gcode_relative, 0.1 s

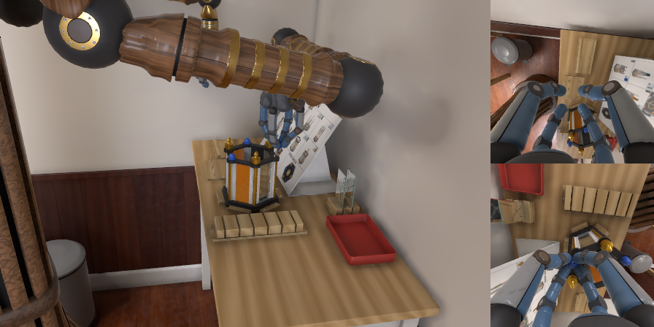R 657 -57 215, -1 -1 -100, -40 91 0, 14, tips 0 -17 179, 17 0 179, 0 17 179, -18 1 178. L 677 347 301, 0 -1 -100, 92 40 0, 39, tips 0 29 179, 29 0 179, 0 -29 179, -29 0 178. Camera -123 -893 694, 55 71 -44, 80 -60 3

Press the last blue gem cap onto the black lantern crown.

T1 G91 G1 X-0.7 Y1.8 Z-3.9 A-0.1 B0.1 C0.7 S0.2
T2 G91 G1 X0.0 Y0.0 Z0.0 A0.0 B0.0 C0.0 S39.1
